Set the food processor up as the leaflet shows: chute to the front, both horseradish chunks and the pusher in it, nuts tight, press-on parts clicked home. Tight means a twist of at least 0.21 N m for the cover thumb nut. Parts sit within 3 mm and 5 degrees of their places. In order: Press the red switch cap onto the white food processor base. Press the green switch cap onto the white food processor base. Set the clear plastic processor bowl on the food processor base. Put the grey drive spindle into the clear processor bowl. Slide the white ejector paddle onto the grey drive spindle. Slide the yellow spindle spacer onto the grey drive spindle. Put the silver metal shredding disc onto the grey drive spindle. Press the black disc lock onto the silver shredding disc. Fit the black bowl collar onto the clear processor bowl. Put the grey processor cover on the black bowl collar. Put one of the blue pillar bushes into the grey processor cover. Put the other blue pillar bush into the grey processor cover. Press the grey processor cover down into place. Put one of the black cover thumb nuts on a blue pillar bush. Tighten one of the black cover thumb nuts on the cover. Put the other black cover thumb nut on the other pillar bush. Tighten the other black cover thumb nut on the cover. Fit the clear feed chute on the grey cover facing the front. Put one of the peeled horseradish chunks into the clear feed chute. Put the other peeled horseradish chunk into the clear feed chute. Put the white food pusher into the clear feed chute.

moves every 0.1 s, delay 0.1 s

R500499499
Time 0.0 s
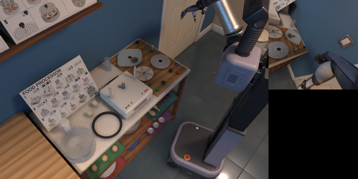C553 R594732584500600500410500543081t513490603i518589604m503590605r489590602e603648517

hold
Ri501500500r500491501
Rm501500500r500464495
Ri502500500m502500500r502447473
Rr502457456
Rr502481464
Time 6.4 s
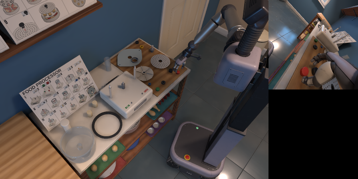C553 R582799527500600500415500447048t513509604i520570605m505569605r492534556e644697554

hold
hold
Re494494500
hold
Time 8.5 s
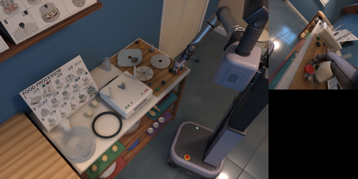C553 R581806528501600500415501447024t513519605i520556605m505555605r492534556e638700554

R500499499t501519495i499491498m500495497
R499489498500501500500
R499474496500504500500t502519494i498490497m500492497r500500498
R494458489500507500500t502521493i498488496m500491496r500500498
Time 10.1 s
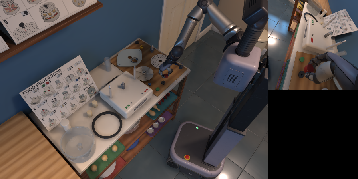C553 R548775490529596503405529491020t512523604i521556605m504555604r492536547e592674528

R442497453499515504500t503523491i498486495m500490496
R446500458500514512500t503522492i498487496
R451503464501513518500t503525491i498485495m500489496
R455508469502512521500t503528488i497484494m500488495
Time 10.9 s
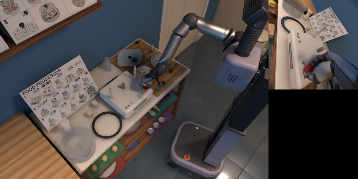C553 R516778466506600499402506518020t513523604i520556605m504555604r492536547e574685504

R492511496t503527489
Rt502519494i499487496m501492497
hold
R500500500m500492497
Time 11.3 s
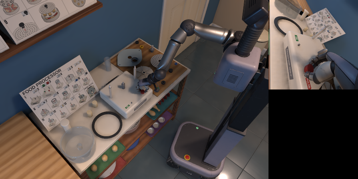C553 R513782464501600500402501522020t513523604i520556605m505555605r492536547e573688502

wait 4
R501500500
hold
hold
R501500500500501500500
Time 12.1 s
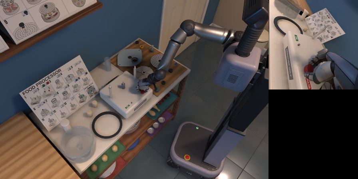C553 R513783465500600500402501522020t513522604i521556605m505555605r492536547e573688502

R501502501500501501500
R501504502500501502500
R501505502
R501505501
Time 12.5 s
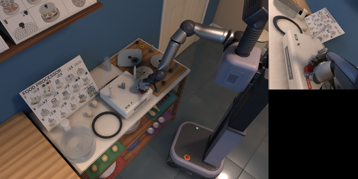C553 R513784465499600499403499523020t513522604i521556605m505555605r492536547e573689502

R501506500
R501506499
R501506499
R501507500t502521493i497487496
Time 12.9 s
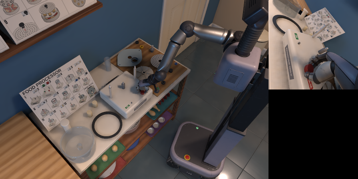C553 R513785465499600499403499523020t513522604i521556605m505555605r492536547e573690502

R501508500
R501508500
R501508500t502524491i498485495m500491496
R501509500t502527490i498484495m500489496
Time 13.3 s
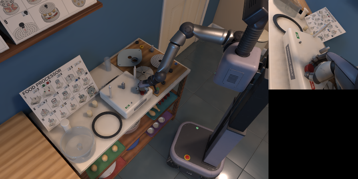C553 R513787465498600499403499523020t513523604i520556605m505555604r492536547e573692502

R501511500t503528489i497483494
R501512500
R501500500m500489496
Rt503528488i498485495m500488495
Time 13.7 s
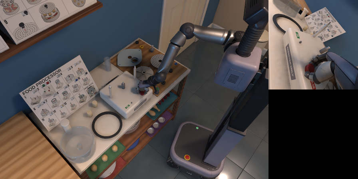C553 R513787465498600499403498523019t513523604i520556605m505555604r492536547e573693502

hold
hold
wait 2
R501500500t501515496i499492498m500493498
R501499500t500500499i500499500m500499500
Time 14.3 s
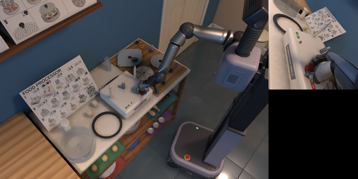C553 R513787465499600499403499523021t514522604i521557605m505555605r492536547e573692502

Rt500499500i500501500m500501500
Rt500498500i500503500m500503500
Rt500497500i499504500m500504500
Rt500492500i499508500m500508500r500499502
Rt499488500i499511500m500511500r500499504
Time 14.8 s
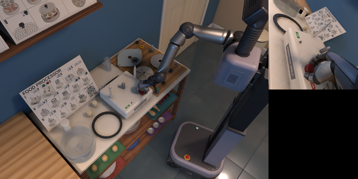C553 R513787465499600499403499523027t513520604i520560606m505559605r492536547e573692502

R501497501i500508499r500498505
R504486505r500499505
R508475513t500498500i500501500m500502500r500499504
R518473529r500500503
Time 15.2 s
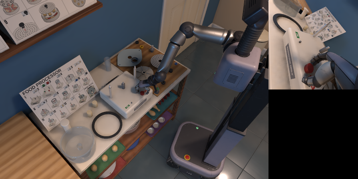C553 R514785466499600499403499523048t512509604i520569605m505569605r492534553e574689503

R528477544
R536484556e529476550
R539489562
R541493564
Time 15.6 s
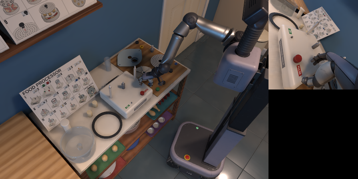C553 R523778483498600500403498523048t513509604i520570605m505569605r492534555e581680517

R541495564500499499500
R542496563e547490548
R541496563
R542497563
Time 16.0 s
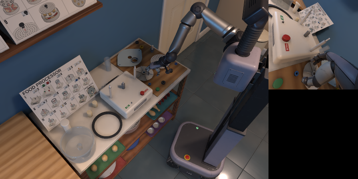C553 R534777501499600500403499522048t513509604i520570605m505569605r492534555e595677533

R541498564
R541498564
R541499563e560498528
R541499563500499500500
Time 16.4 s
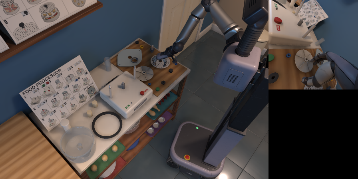C553 R546776522499600500402499522048t513509604i520570605m505569605r492534555e613675544

R541499563
R540499564
R540500563
R540500562
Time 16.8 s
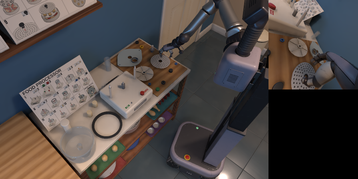C553 R560776546499600499402499521048t513509604i520570605m505569605r492534555e630675549

R538500559
R532500551
R525500539500500499500
R516499524
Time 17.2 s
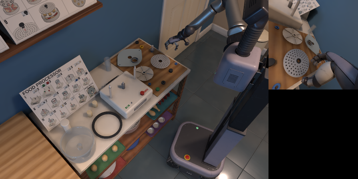C553 R570776562499600499402499521048t513509604i520570605m505569605r492534555e640675550

hold
hold
hold
hold
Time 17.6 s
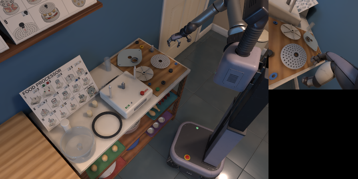C553 R573776566499600499402500521048t513509604i520570605m505569605r492534555e641675550

hold
hold
hold
R499500498
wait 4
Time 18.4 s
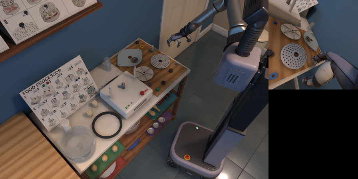C553 R573776566500600499402500521048t513509604i520570605m505569605r492534555e641675550

B500504499
B501510497
B502517495
B503524493
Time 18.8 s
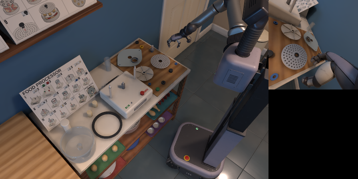C553 R572776564499600499402500522048t513509604i520570605m505569605r492534555e640675547

B504531492
B505537490
B505542488
B506548486
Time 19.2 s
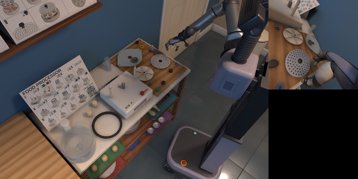C553 R566776550499600499403500525048t513509604i520570605m505569605r492534555e635675534

B507553485
B507558484
B507562483
B508565481
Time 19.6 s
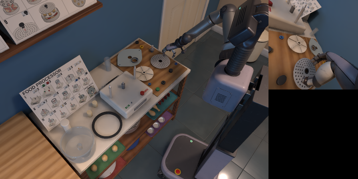C553 R559776535499600499404500530048t513509604i520570605m505569605r492534555e626675513

B509568480
B509570480
B509571480
B509572480
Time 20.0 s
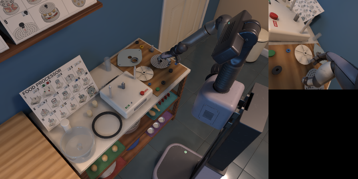C553 R548776514499600499406500535048t513509604i520570605m505569605r492534555e613675488

B510572480
B510571480
B509570480
B508568481
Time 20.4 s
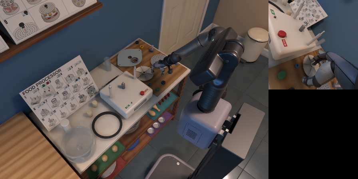C553 R533776491499600499409500542048t513509604i520570605m505569605r492534555e599675464

B508565482
B508561482
B508557483
B507553485
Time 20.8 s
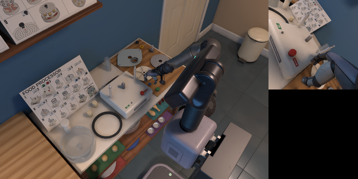C553 R523776476499600500411500546048t513509604i520570605m505569605r492534555e585675443

B506548487
B505542488
B504536490
B503530492
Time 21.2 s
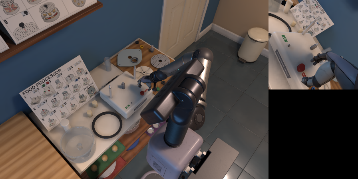C553 R514776464499600500413500549048t513509604i520570605m505569605r492534555e575675429

B503523493
B502516495
B501509497
hold
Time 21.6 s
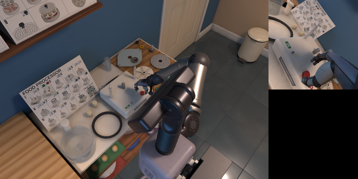C553 R510776459499600500414500550048t513509604i520570605m505569605r492534555e571675424

hold
hold
hold
hold
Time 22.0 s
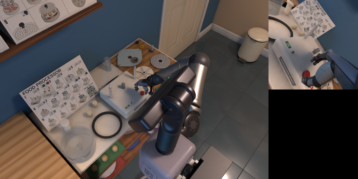C553 R511776460499600499414500550048t513509604i520570605m505569605r492534555e571675424

hold
hold
hold
R508494506
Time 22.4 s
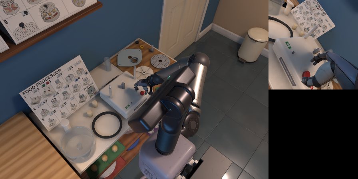C553 R511776460499600500414500550048t513509604i520570605m505569605r492534555e571675424

R517490515
R529494526500499500500
R538503535
R544514540500499500500
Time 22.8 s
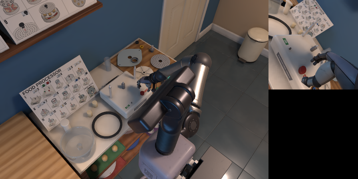C553 R520775468499600499413500550048t513509604i520570605m505569605r492534555e574675423

R546522541500499499500
R545529540501498499500
R543534537
R539539532
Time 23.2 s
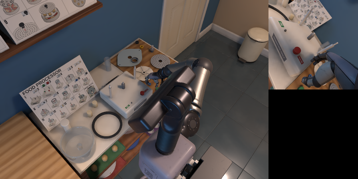C553 R531783480500600499412500548048t513509604i520570605m505569605r492534555e577687424

R533542526
R524539518501500500500
R514534510
R507523504
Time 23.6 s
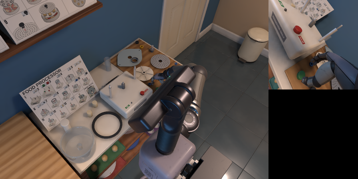C553 R540796487500600500412500547048t513509604i520570605m505569605r492534555e574701426

hold
R501505499500500500500
hold
hold
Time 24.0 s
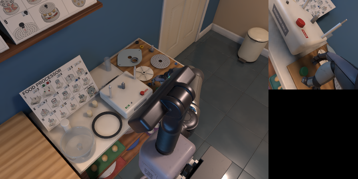C553 R541799488500600500412500547048t513509604i520570605m505569605r492534555e573704427

hold
R499499499
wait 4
R500498499
hold
R500498499
hold
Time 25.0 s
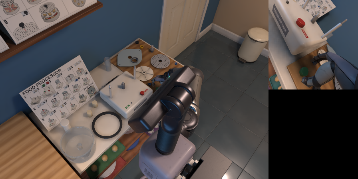C553 R541799488500600500412500547048t513509604i520570605m505569605r492534555e572704427

hold
R500507499t500506500i500495500m500495500
R501514500
R501519500i500495500
R501518500t500504500i500495500m500496500
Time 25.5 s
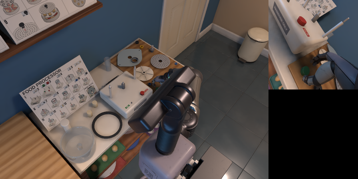C553 R541802488500600500412500547039t513514604i520565605m505565605r492534555e571707427

R500512499t500504500i500495500m500496500
R500506499i500495500m500496500
Rt500503500i500495500m500496500
Rt500503500i500495500m500496500
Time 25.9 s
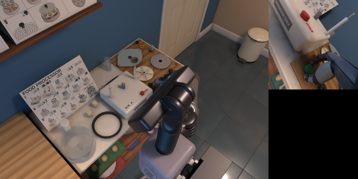C553 R541806488500600500412500547029t513517604i520559605m505560605r492534555e569710427

Rt500503500i500495500m500496500
Rt500504500i500495500m500496500
Rt500499500i500499500m500496500
Rm500496500
